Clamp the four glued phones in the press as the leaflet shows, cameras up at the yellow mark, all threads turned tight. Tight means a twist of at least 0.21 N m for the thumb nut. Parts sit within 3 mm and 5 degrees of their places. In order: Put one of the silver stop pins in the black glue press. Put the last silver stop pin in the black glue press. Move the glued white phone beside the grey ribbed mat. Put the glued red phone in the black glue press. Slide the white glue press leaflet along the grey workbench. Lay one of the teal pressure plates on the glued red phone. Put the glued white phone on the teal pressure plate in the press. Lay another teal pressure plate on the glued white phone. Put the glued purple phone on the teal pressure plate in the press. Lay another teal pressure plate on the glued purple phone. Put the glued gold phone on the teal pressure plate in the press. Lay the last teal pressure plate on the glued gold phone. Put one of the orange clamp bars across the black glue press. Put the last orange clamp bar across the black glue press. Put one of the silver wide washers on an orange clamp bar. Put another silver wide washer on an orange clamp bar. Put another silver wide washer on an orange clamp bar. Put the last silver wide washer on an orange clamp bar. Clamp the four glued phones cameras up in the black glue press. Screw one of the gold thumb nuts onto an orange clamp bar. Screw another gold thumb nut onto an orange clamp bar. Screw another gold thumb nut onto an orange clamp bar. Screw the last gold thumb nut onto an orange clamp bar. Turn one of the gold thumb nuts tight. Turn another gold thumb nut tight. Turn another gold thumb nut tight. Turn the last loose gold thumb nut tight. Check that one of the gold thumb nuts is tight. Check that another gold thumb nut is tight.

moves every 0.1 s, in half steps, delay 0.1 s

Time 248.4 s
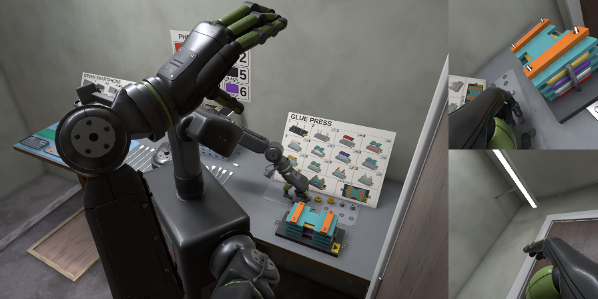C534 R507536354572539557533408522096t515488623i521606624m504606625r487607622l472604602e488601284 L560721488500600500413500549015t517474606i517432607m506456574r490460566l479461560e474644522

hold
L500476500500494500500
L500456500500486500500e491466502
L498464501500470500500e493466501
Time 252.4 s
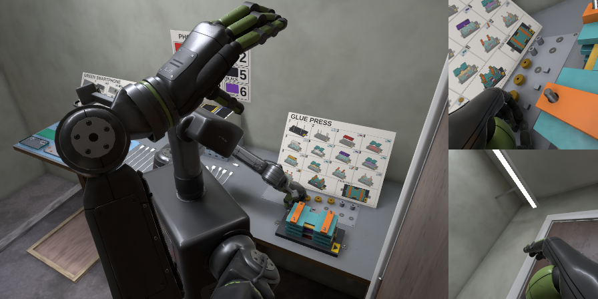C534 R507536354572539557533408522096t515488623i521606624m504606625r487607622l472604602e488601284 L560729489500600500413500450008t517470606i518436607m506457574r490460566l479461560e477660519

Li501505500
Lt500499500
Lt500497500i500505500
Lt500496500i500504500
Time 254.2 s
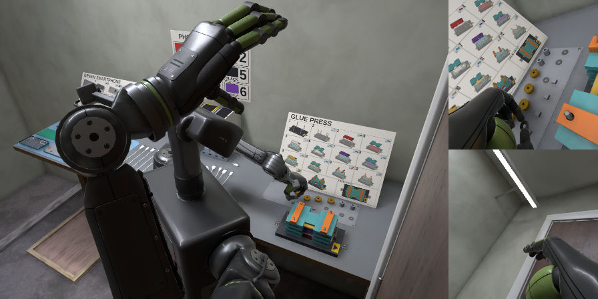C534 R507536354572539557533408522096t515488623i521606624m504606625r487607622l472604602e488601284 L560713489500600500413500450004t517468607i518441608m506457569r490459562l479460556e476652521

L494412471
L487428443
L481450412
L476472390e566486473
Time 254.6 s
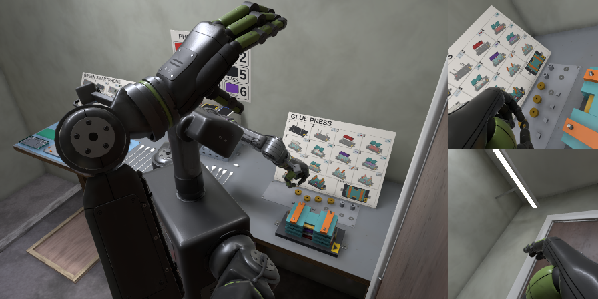C534 R507536354572539557533408522096t515488623i521606624m504606625r487607622l472604602e488601284 L558696481501600500413501450004t517468607i518441608m506457569r490459562l479460556e481645519

L474482381e580486465
L475490386e585490455
L477518404
L483540430
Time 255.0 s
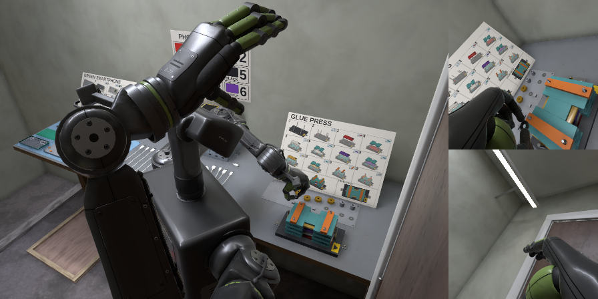C534 R507536354572539557533408522096t515488623i521606624m504606625r487607622l472604602e488601284 L552693456501600500413501450004t517468607i518441608m506457569r490459562l479460556e497644511

L490550464
L497544490498500501500
L501526502
L500508503
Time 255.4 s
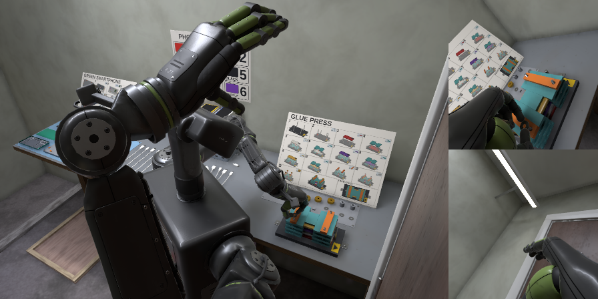C534 R507536354572539557533408522096t515488623i521606624m504606625r487607622l472604602e488601284 L550702449500600500413500450004t517468607i518441608m506457569r490459562l479460556e501650508

hold
hold
hold
hold
hold
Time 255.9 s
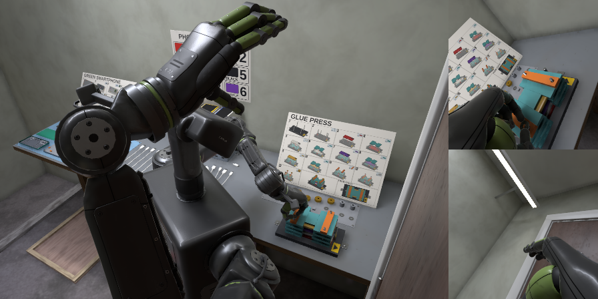C534 R507536354572539557533408522096t515488623i521606624m504606625r487607622l472604602e488601284 L550703449500600500413500450004t517468607i518441608m506457569r490459562l479460556e501650508

L503498503
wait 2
L498500501
hold
L500502503
L498504504
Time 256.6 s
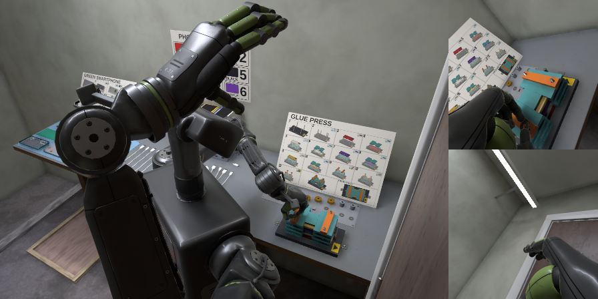C534 R507536354572539557533408522096t515488623i521606624m504606625r487607622l472604602e488601284 L550703449500600500413500450004t517468607i518441608m506457569r490459562l479460556e501650508

L498506504
L500504503
L501504502
L501506502
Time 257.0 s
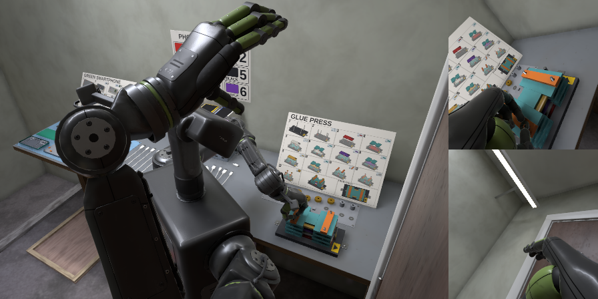C534 R507536354572539557533408522096t515488623i521606624m504606625r487607622l472604602e488601284 L550704450500600500413500450004t517468607i518441608m506457569r490459562l479460556e500651508

L500510500
L498510501
L498510501
hold
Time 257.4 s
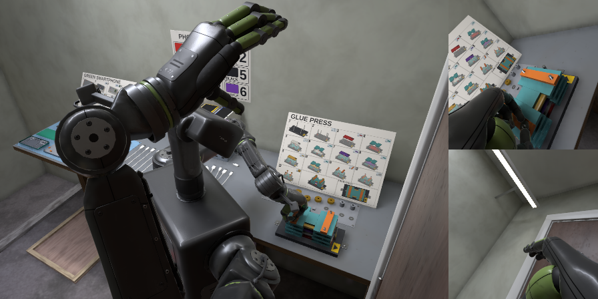C534 R507536354572539557533408522096t515488623i521606624m504606625r487607622l472604602e488601284 L550706449500600500413500450004t517468607i518441608m506457569r490459562l479460556e500652508

L501502502
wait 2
L498500501r500500499l500500499
Lt500499500i500501500l500500499
Lt500501500i500499500r500500501l500500501
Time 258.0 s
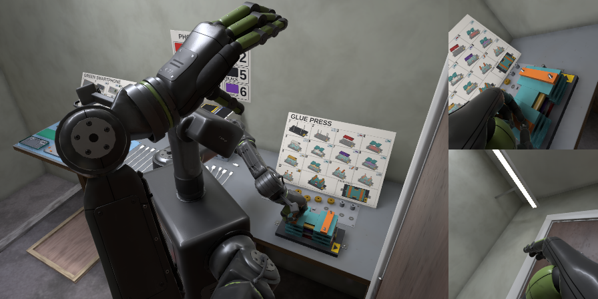C534 R507536354572539557533408522096t515488623i521606624m504606625r487607622l472604602e488601284 L550707449500600500413500450004t517468607i518441608m506457569r490459561l479460555e500653508

L501494502t500504501i500497500r500500501l500500501
L501474502t500506501i499494500e503480500
L503450503500502500500t500506501i499492500m500500502r500500502l500500501e499466506
L513430513500510500500t500503499m500500504l500500502e489452512
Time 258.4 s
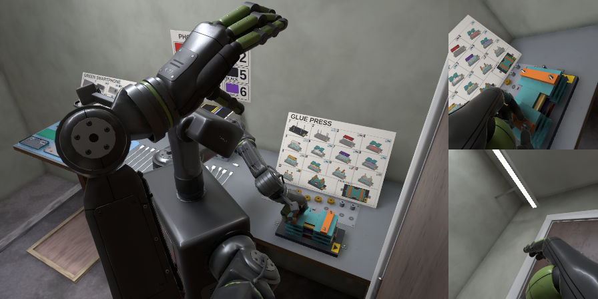C534 R507536354572539557533408522096t515488623i521606624m504606625r487607622l472604602e488601284 L550703450500600500413500450011t517472608i518436608m506457569r490459562l479460556e500649508

L532426528500520500500m500500504
L559456552500540500500m500500503r500500502l500500502
L583494574498556501500m500500502
L594516588498562501500
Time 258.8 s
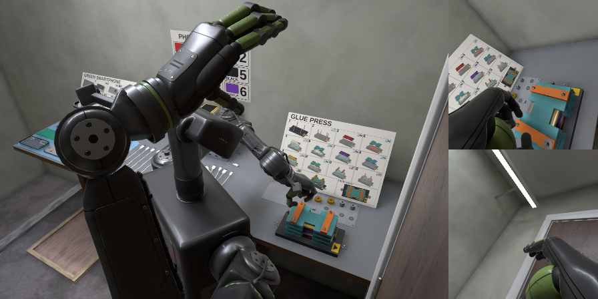C534 R507536353572539558533408522096t515488623i521606624m504606625r487607622l472604602e488601284 L560692457499600500405499470015t517474607i517432608m506457573r490459565l478460558e492643514

L596520587499564498500r500500501l500501501e475508513
L590520579500560497500e498498501
L584518576500556497500e516504492
L572530565500548497500
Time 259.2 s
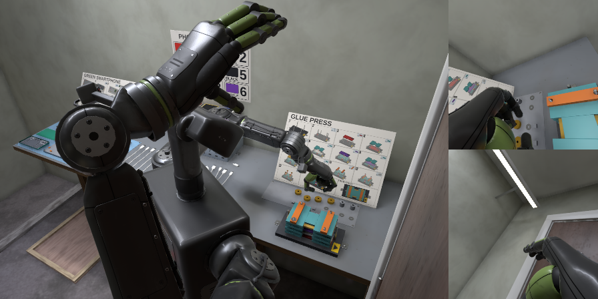C534 R507536354572540557533408522096t515488623i521606624m504606625r487607622l472604602e488601284 L579696475498600500401498515015t517474607i517432608m506457574r490459566l478461560e491644515

L555556548499536496500
L536580530499524498500l501500500
L514590514
L503582503
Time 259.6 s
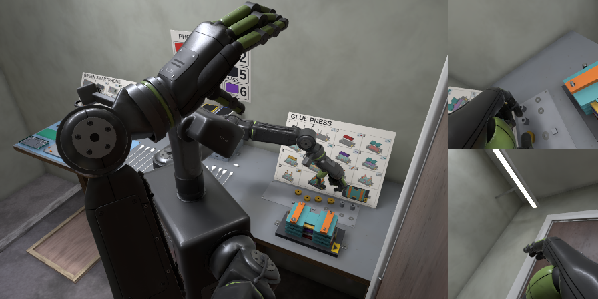C534 R507536354572540557533408522096t515488623i521606624m504606625r487607622l472604602e488601284 L590708484499600499408500538015t517474607i517432608m506457574r490459566l479461560e496654511

L497566500e502528493
L497542500
L499518498
hold
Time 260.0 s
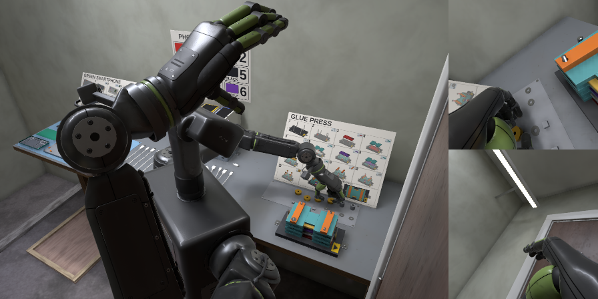C534 R507536354572540557533408522096t515488623i521606624m504606625r487607622l472604602e488601284 L590721484499600499408500538015t517474607i517432608m506457574r490459566l479461560e497659509

hold
L498500501
L498506501
L497520500
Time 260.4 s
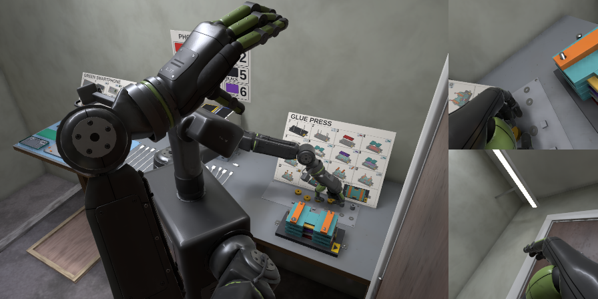C534 R507536354572539557533408522096t515488623i521606624m504606625r487607622l472604602e488601284 L590722484499600500408500538015t517474607i517432608m506457574r490459566l479461560e497659509

L497530500
L497532500
L499524498
hold
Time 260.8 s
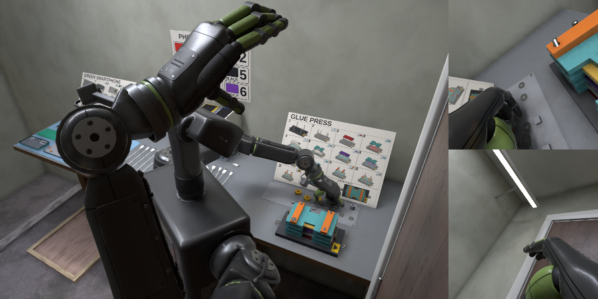C534 R507536354572539557533408522096t515488623i521606624m504606625r487607622l472604602e488601284 L590728483499600500408500538015t517474607i517432608m506457574r490459566l479461560e497663508

hold
L498498501
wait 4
L499498498
hold
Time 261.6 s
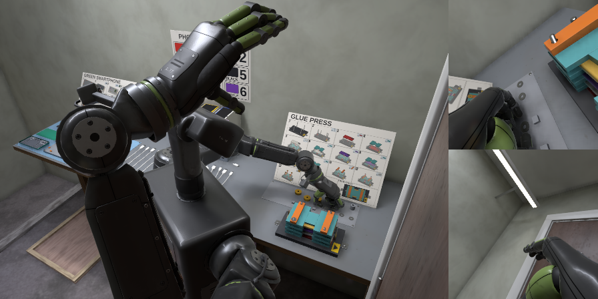C534 R507536354572539557533408522096t515488623i521606624m504606625r487607622l472604602e488601284 L589728483499600500408500538015t517474607i517432608m506457574r490459566l479461560e497663508

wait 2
L498502501
L498506501502500499500
L500510500
L500508500
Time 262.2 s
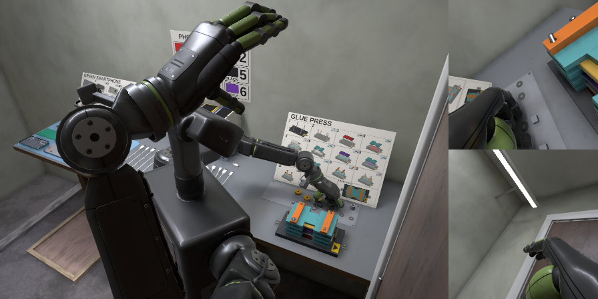C534 R507536354572539557533408522096t515488623i521606624m504606625r487607622l472604602e488601284 L589729483500600500408500538015t517474607i517432608m506457574r490459566l479461560e497663508

L498498501
Li500499500
hold
hold
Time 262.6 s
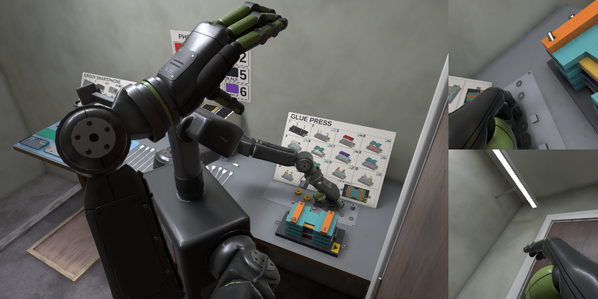C534 R507536354572540557533408522096t515488623i521606624m504606625r487607622l472604602e488601284 L589729484500600500408500538015t517474607i517432607m506457574r490459566l479461560e497663508

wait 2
Lt500496500i500503501
Lt500495500i500505501
Li500505500
Li501505500
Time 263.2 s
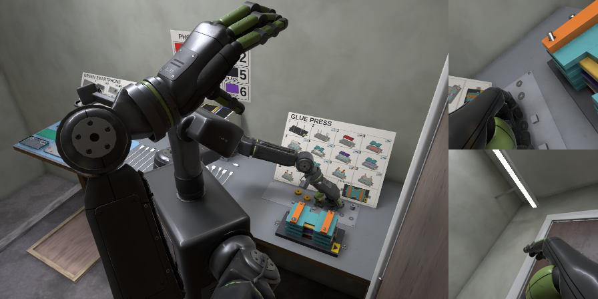C534 R507536354572539557533408522096t515488623i521606624m504606625r487607622l472604602e488601284 L589729483500600500408500538009t517470607i517435608m506457574r490459566l479461560e497663508

Lt500499500i501506500
Lt500499500
Lt500498500i500505500
hold
